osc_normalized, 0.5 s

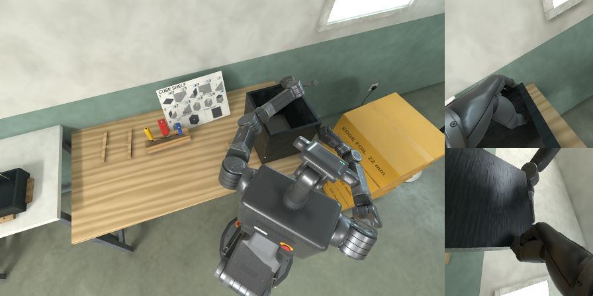R 581 10 1005, 76 64 -9, -53 69 49, 0, tips 33 63 102, 21 42 63, 6 40 64, -10 38 59, -22 37 55. L 744 258 1025, 35 1 -94, -70 -67 -27, 45, tips 15 -16 125, 22 -77 125, 5 -75 125, -12 -78 121, -27 -76 110. Base. Camera -311 58 2033, 43 28 -86, 52 -85 -2

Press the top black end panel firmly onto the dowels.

[-0.078, -0.102, 0.003, 0.000, 0.000, 0.000, 1.00, 0.007, 0.001, -0.006, 0.001, -0.002, 0.010, 0.000, 0.000, 0.000, 0.000, 0.000, 0.000, 0.000, 0.000, 0.000, 0.067, 0.080, -0.002, 0.000, 0.000, 0.000, 0.55, 0.000, 0.000, 0.000, -0.001, -0.014, 0.006, -0.010, -0.019, 0.009, -0.009, -0.010, 0.003, -0.007, -0.046, -0.008, 0.000, 0.001, 0.000]
